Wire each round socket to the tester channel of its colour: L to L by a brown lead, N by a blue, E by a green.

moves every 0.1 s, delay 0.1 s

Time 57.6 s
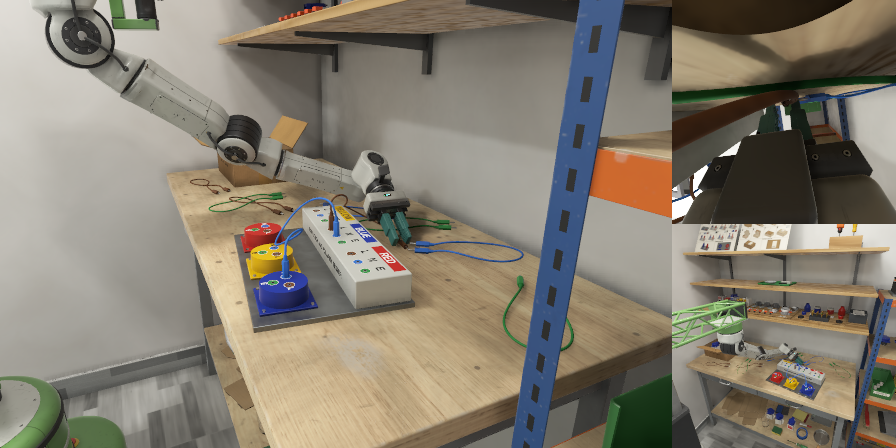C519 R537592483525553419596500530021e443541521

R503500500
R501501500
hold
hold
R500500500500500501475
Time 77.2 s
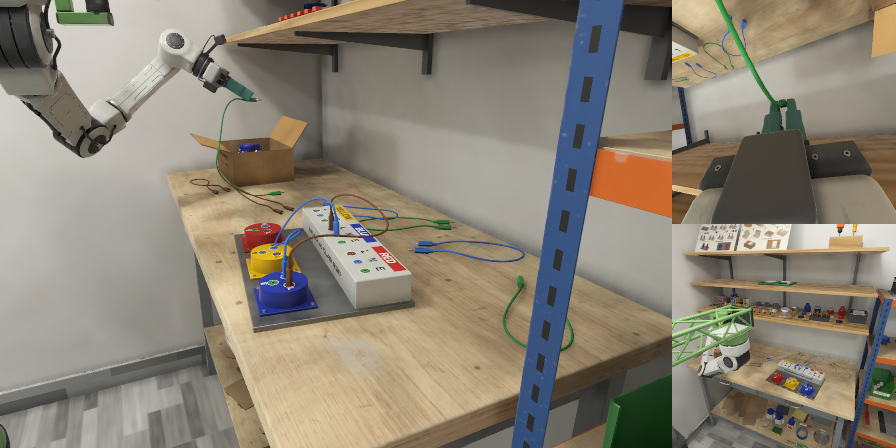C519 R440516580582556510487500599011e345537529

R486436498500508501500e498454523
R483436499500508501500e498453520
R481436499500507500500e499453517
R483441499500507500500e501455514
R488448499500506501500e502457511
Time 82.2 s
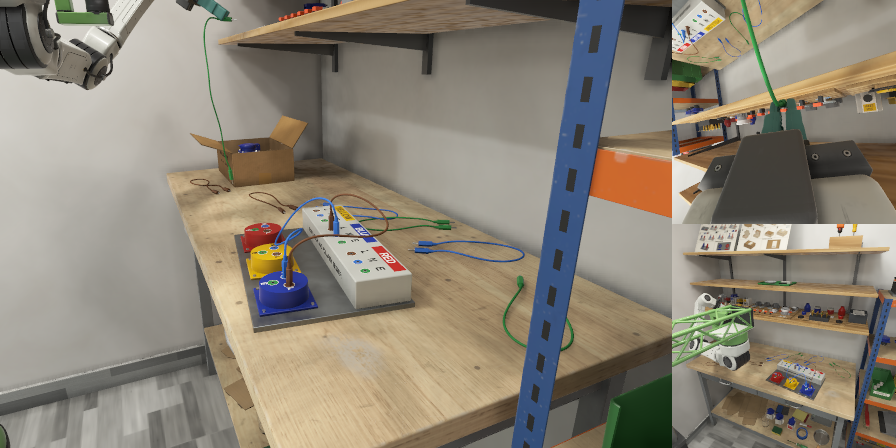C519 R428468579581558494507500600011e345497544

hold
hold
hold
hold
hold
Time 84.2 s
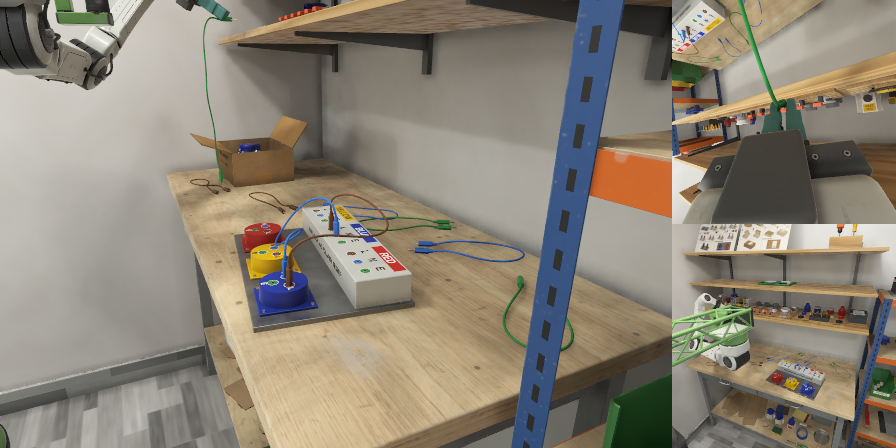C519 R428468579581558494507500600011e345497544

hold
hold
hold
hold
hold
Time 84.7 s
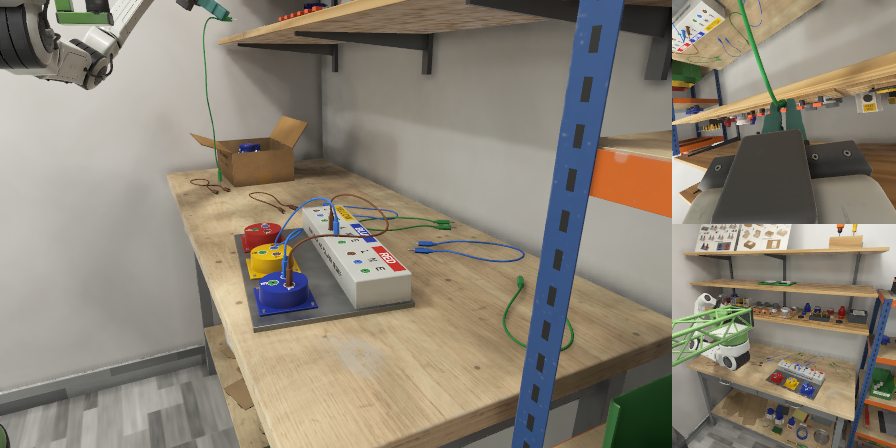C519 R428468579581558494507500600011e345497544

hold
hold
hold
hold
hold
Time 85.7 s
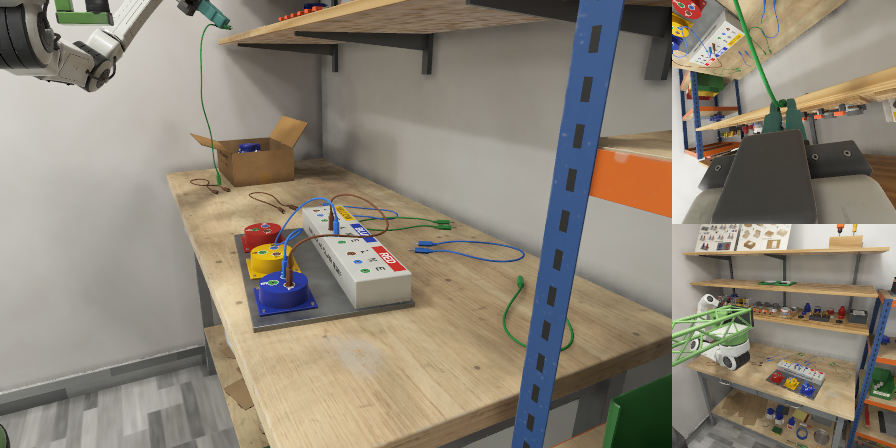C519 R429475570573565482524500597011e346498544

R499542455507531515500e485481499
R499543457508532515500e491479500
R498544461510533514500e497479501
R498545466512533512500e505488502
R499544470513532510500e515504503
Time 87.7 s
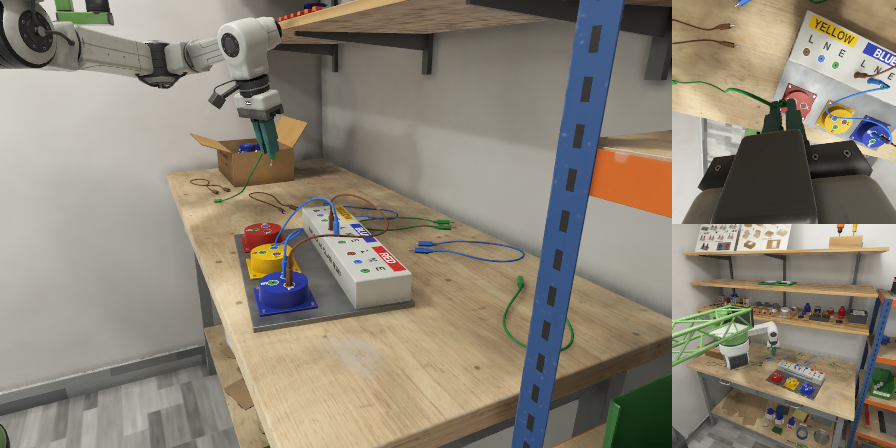C519 R467545497518597519572500430011e392497542

R542507449506519492500e550496476
R542508449505518491500
R542507448505518491500
R540508448504517491500
R537511450504516491500
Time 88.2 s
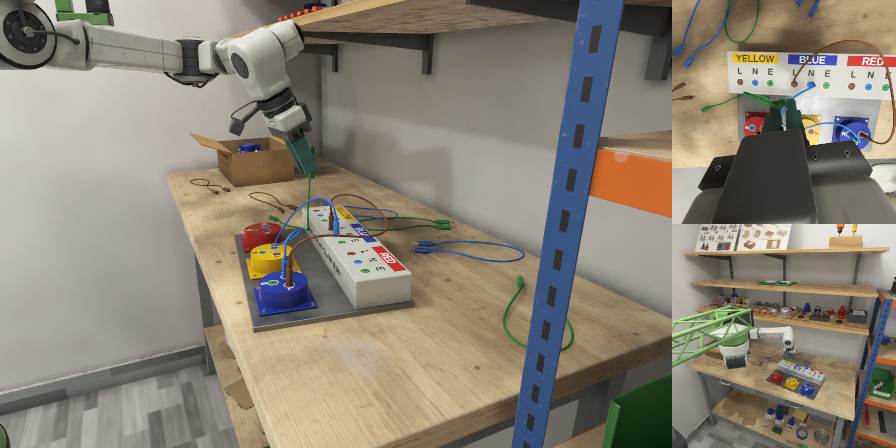C519 R489549469539590519544500410011e418496528

R528521458502513492500
R518530468501510494500
R509537482501505497500
R504537492500502499500
R501529498
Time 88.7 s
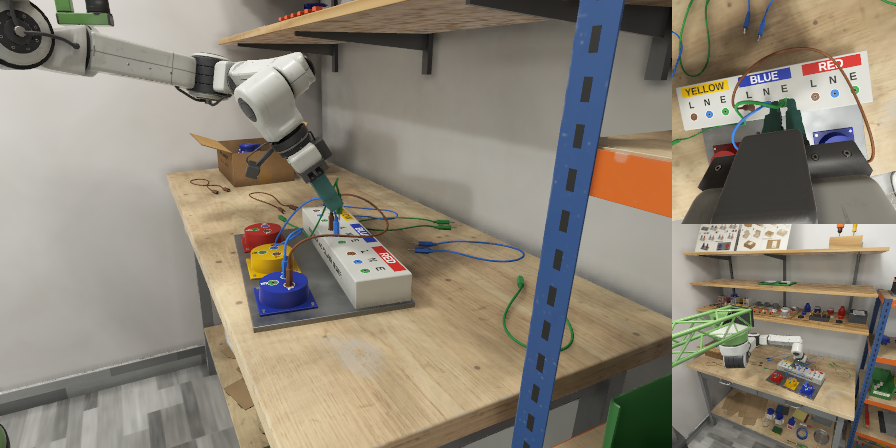C519 R500564452551585515527500404011e430505516

R500517500e498507499
R500507501
hold
hold
hold
hold
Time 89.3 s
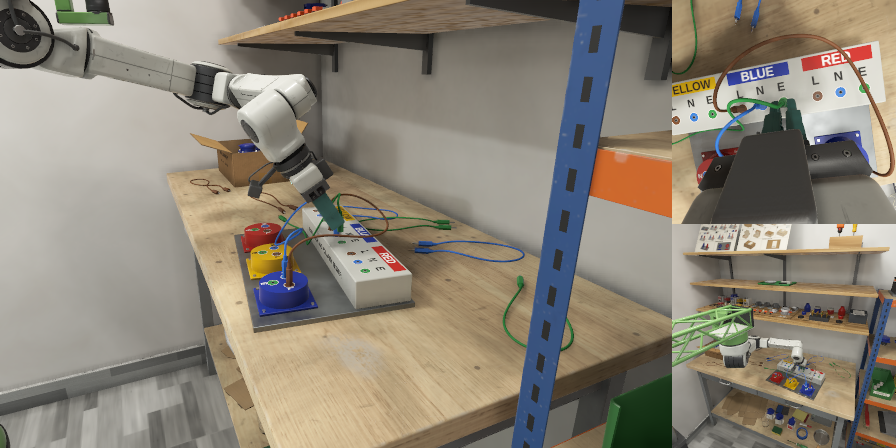C519 R501570452551585514527499404011e430509515

hold
R499499500
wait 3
R502502502
R503504504
R502504503
R501504501
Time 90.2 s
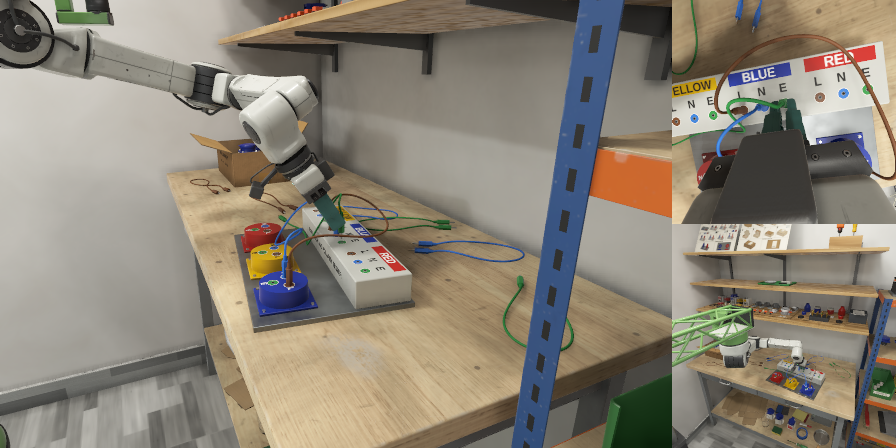C519 R501571453551585514527499404011e429510515

R500505500
R500506499
R500505500
R500504500
hold
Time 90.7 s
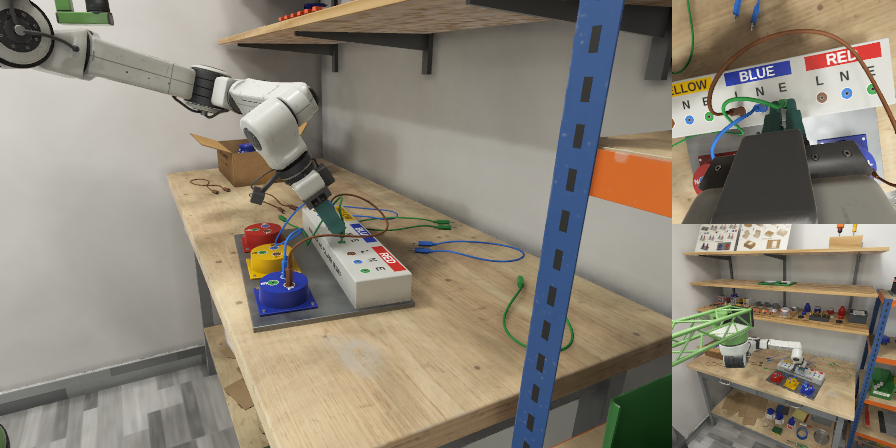C519 R501574453551585514527499404011e429511515

hold
hold
R500506500
R500510500
R500510500
R500509501
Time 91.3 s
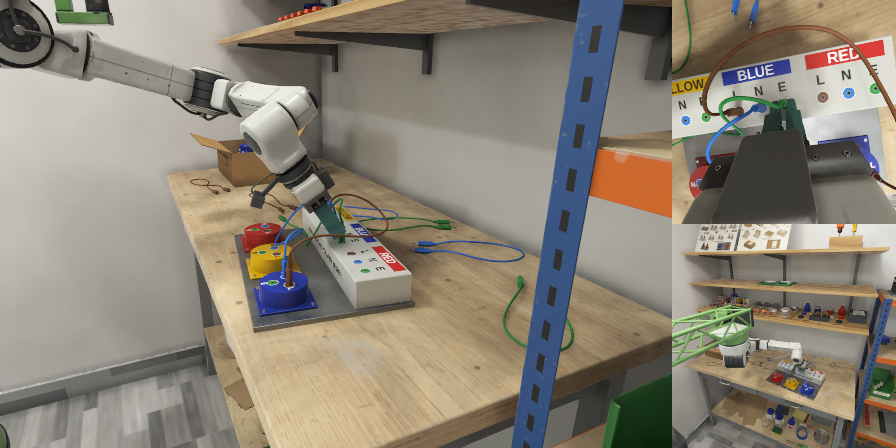C519 R501575453551585514527499404011e429512515

R500508501
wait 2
R500502501
R500499501
R500498501
hold
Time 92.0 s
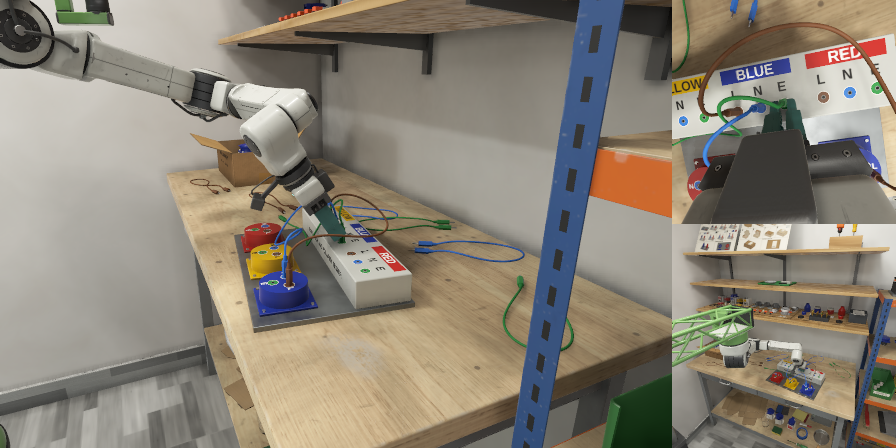C519 R502576452551585514527499404011e428513515

hold
R499498500501500499510
R499498500501500499508
hold
hold
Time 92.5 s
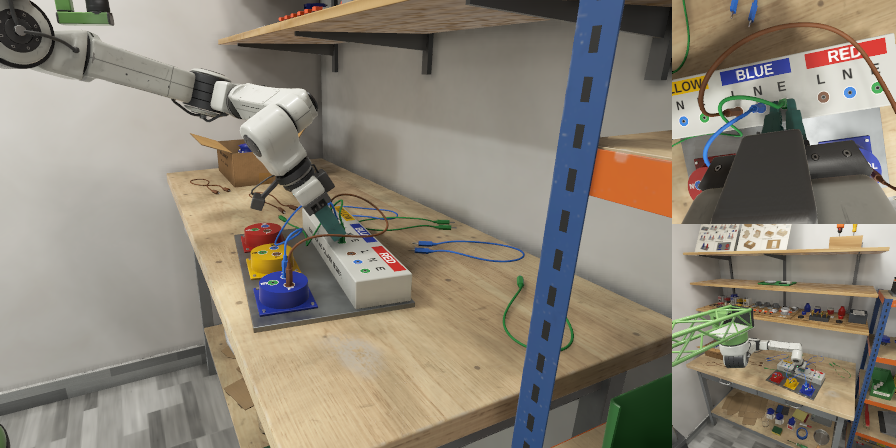C519 R502576452551585514527500404011e428513514

hold
R500500500
hold
hold
R497495499e501494502
R494487499500500500505
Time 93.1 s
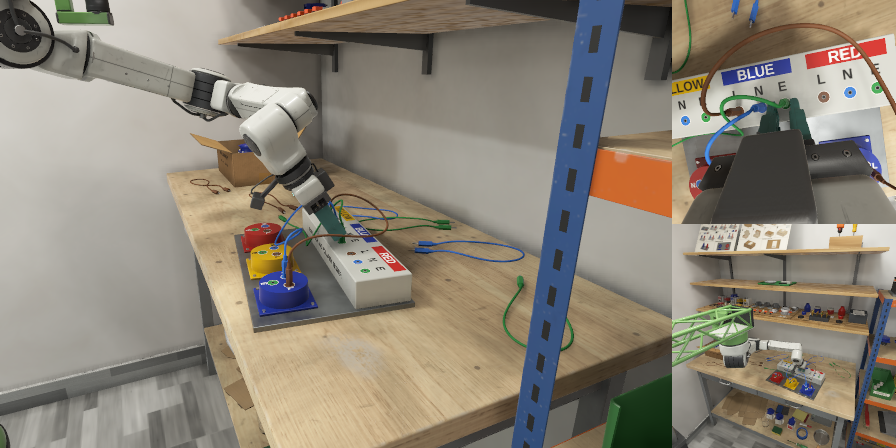C519 R501576453551585514527500404019e429513515

R491475498
R490466498500502500510
R493461501500507500500e495478513
R496463505500513500509e489475519
R498470509500522499500e479478525
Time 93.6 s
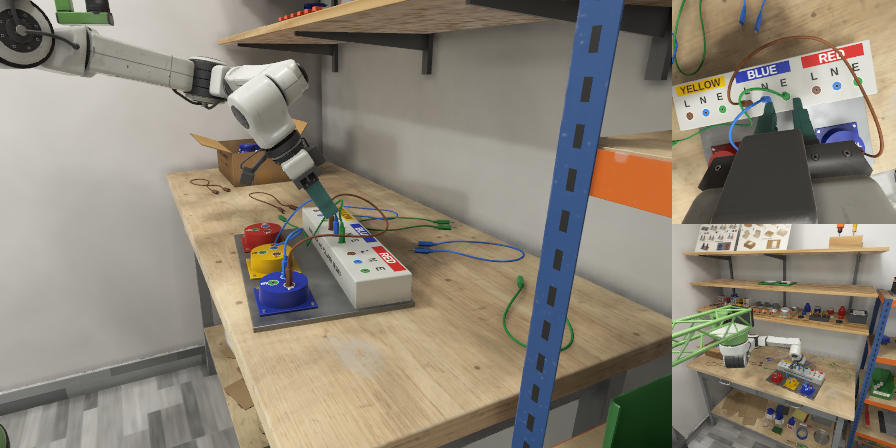C519 R497562452552585512522500402029e428505518

R499478512500529498500e470483529
R497484514499533497500e464488529
R495487514499535498500
R492487515499535498500
R490488517499534498500e467496519
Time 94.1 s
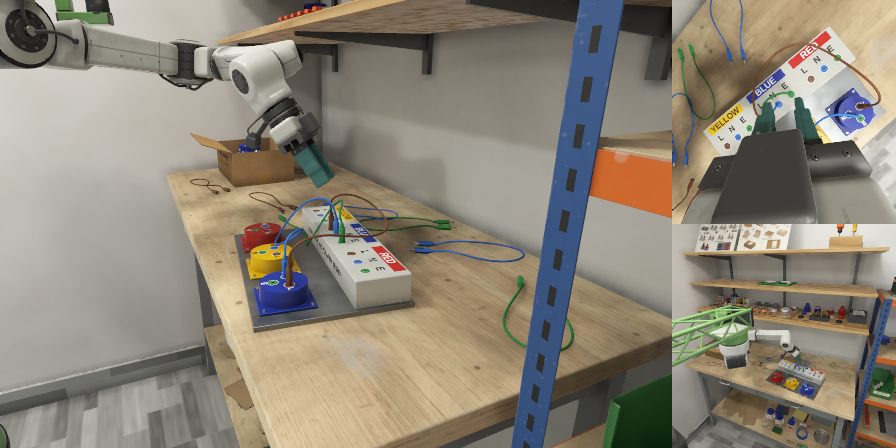C519 R496550458553583483471500404030e413496532

R487492523500531500500e471497515
R483496530503527503500e476500511
R479505539506522506500e479506508
R477514546510517509500e484503506
R477523552512513510500e486508504
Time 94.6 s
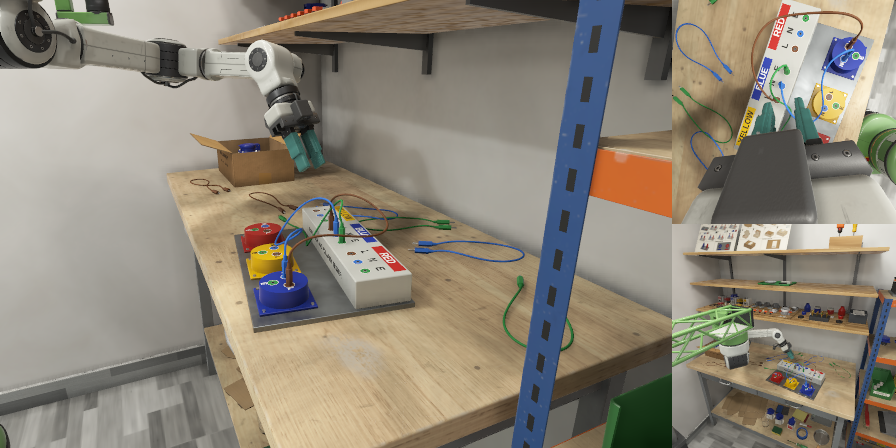C519 R488548473535586462427500432030e398496540

R477530554514510510500e487511503
R479536553514509510500e492505502
R480538551514508509500e495498502
R482540550514508508500e497500501
R483541549513507507500e498503500
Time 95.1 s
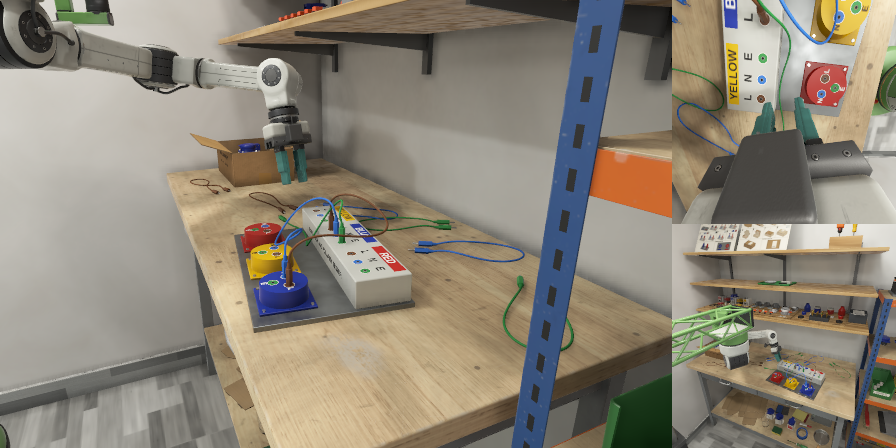C519 R476564501513597479415500447030e392499542

R485539545512506507500e501504499
R487534540511506506500e501503499
R491524530509505504500
R494515520506503502500
R497508509
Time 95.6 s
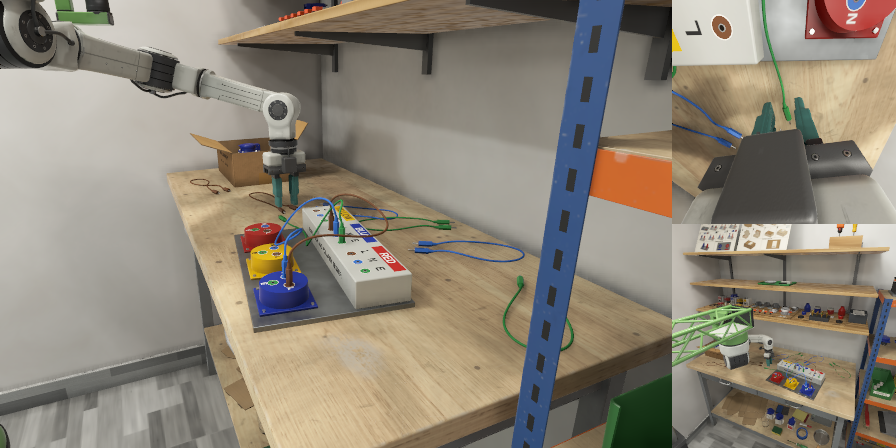C519 R469583523500600498409499457030e391501541

hold
R500499500
R500499500
R500500501
R497507505500497500500
R494514510500494500500
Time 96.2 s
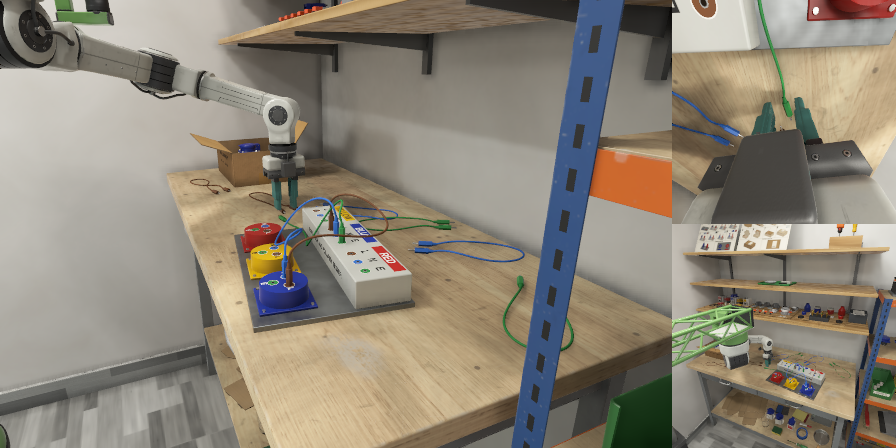C519 R468585526500600500409500458030e391501541

R493520512500493500500
R495521511500495500500
R496517507
R497510504501499500470
R499505502
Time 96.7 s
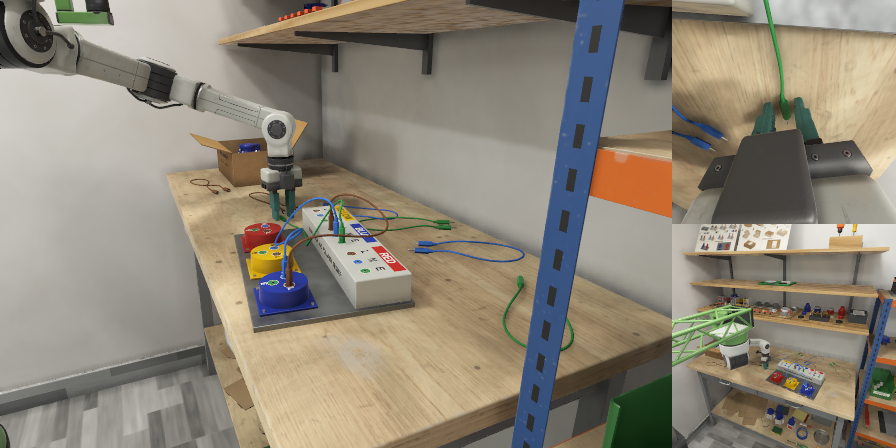C519 R465594531500600500413500451030e389507541

R500502500500500500500
hold
hold
hold
hold
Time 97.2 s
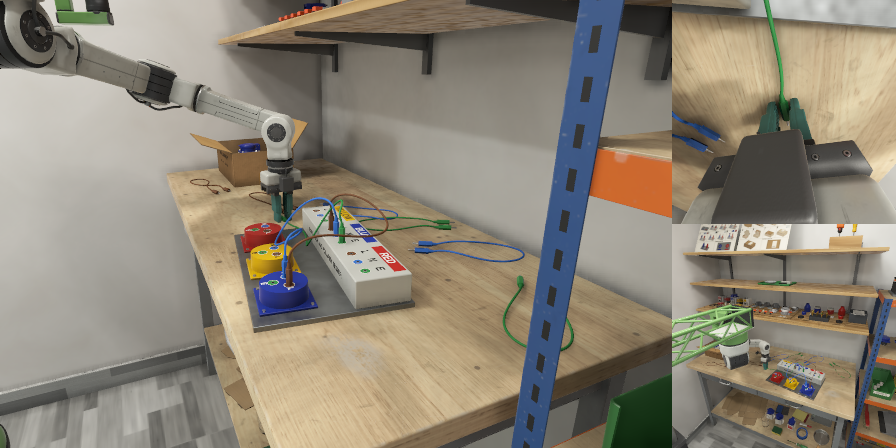C519 R465595531500600501413500450019e389508540

hold
hold
hold
R501496500500503500500e503494501
R504491501500507500500
R509490503500516500500
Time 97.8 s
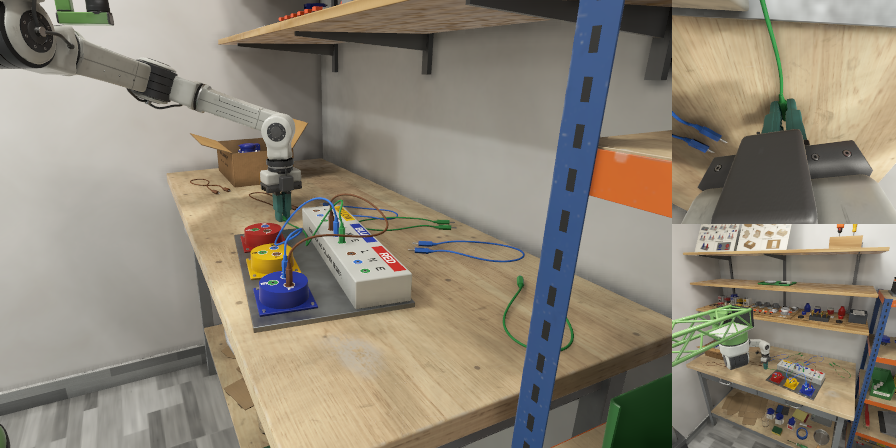C519 R465595531500600501412500453011e389507541

R513492504500524500500
R517495504500530500500
R518498505500533500500
R518500504500535500500e517499494
R518500504500535499500e517498494
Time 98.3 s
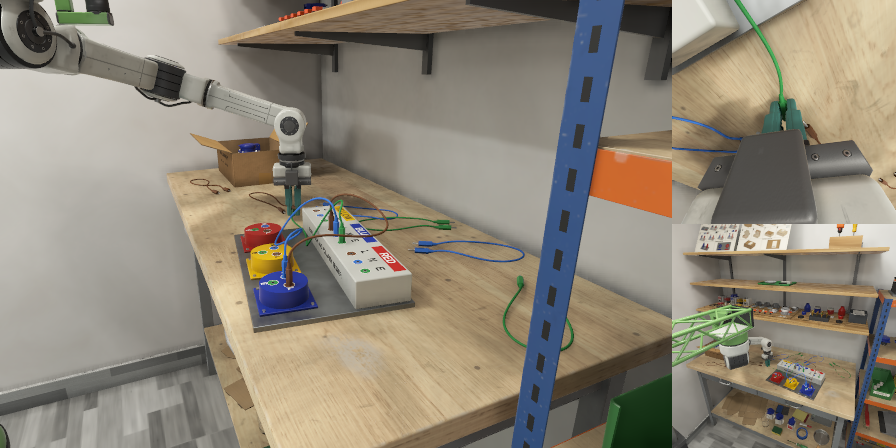C519 R473592533499600500400499501011e395506539

R518499505500534499500e517500493
R518500505500534499500e516501493
R518500505500535499500
R518500505501534500500
R515503504500528500500
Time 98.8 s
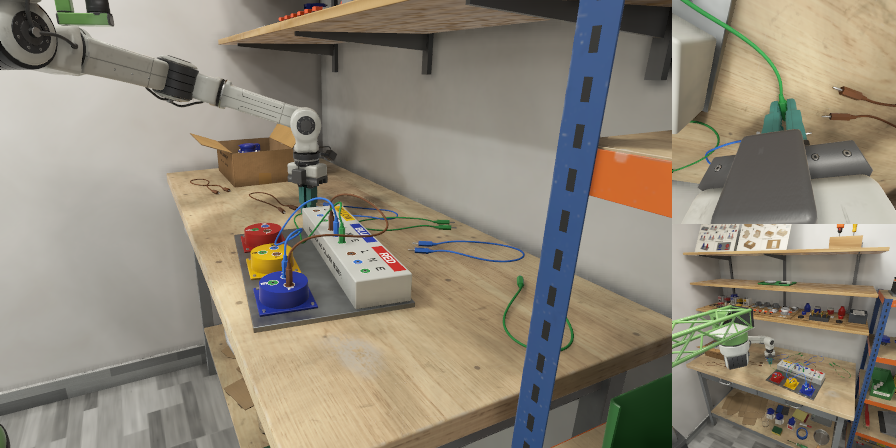C519 R483592536501600500420500561011e404506535

R511506502500521500500
R506507502500513499500
R503507500500506499510
R500505500500501500500
R500501500
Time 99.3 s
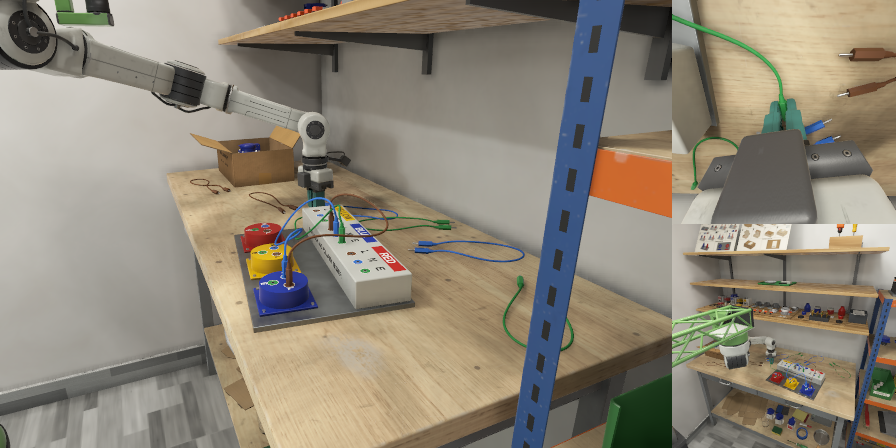C519 R487595537501600500440501580011e409509532

hold
hold
hold
R500499500501500499500
R499499500505500494500
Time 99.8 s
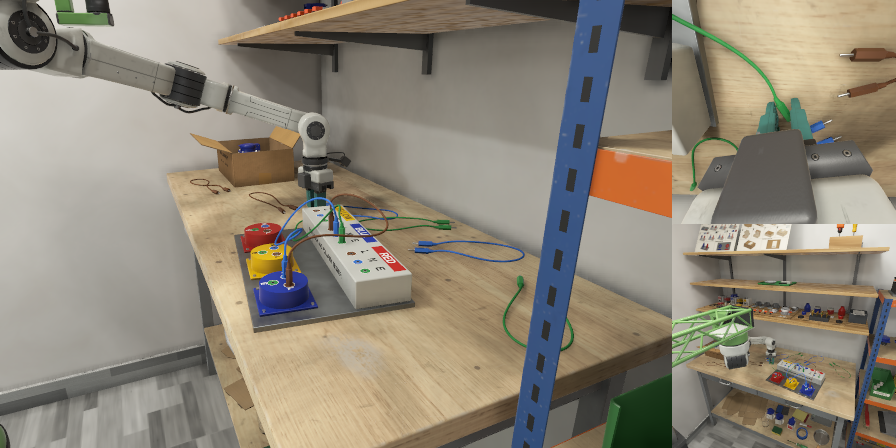C519 R487595537501600500440500580021e409509531

R499498500510500487500e477489515
R498497499515500481500
R498497498518500477500
R498497498518500476500
R498497499517500477500e479495509
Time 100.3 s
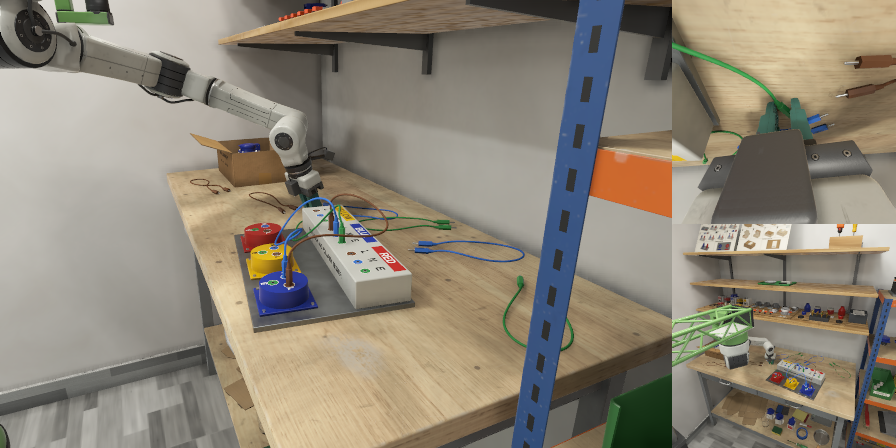C519 R487594537530592524440499580021e398504538

R499498499516500477500
R501498500517500477500
R502498501516500479500
R503498502514500482500
R502498502510499487500
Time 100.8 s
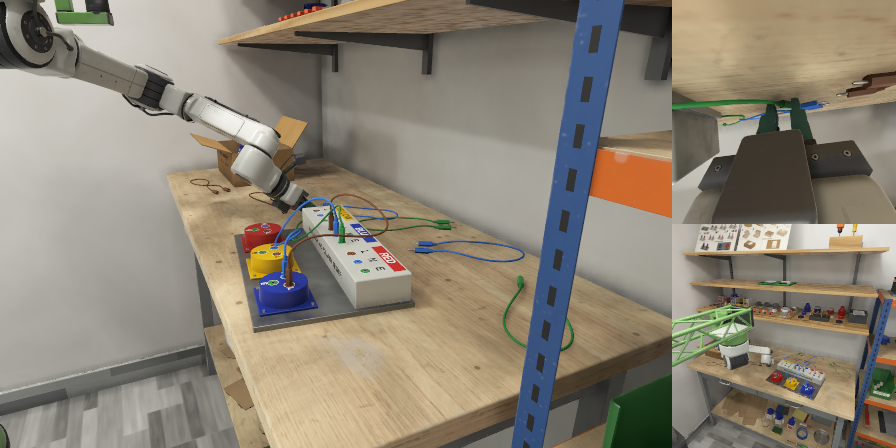C519 R487593537563562547440500580021e386511540

hold
R501499501502500498500
hold
hold
hold
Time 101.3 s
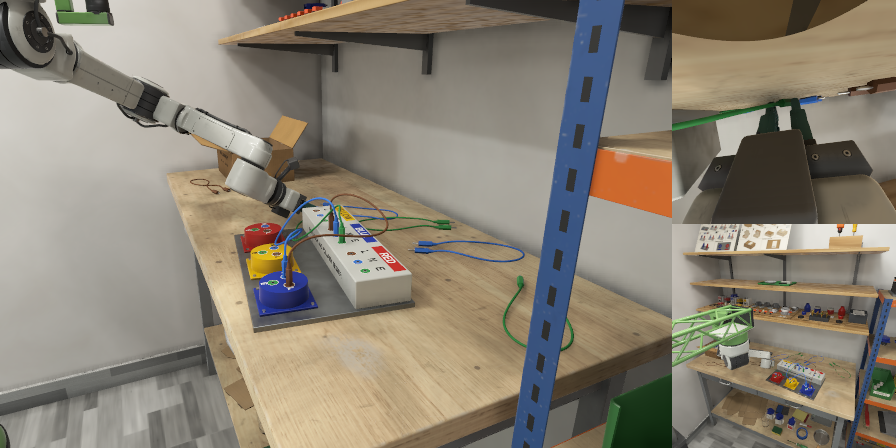C519 R487592537568553551440500580021e382518539

R500500503500500500504
R500500505
R500500504
R500501502
R500501500
R500501500500500500475
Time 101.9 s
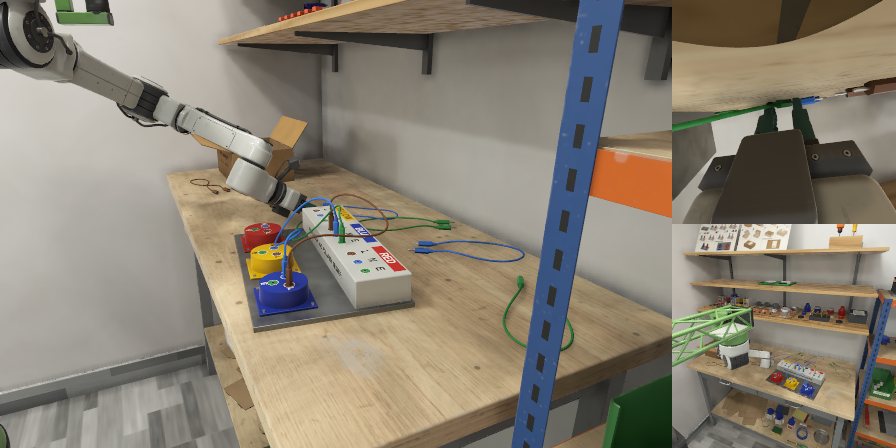C519 R487593539568553551440500580025e382518539

hold
hold
hold
hold
hold
